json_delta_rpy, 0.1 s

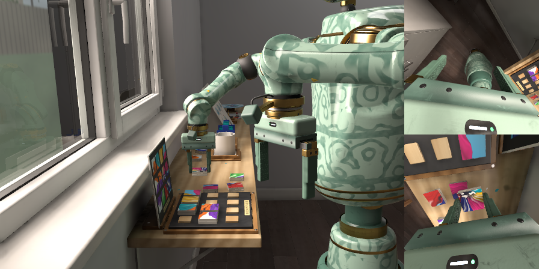R 477 -222 77, 1 0 -100, 100 10 1, 49. L 259 436 240, 0 0 -100, 57 -82 0, 110. Base. Camera 329 1181 480, 9 -98 -20, -100 -9 -4

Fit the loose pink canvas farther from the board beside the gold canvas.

{"right": {"position": {"x": -8.1, "y": 27.3, "z": -0.1}, "rotation": {"roll": 0.0, "pitch": 0.0, "yaw": -1.2}, "grip": 0.36}}
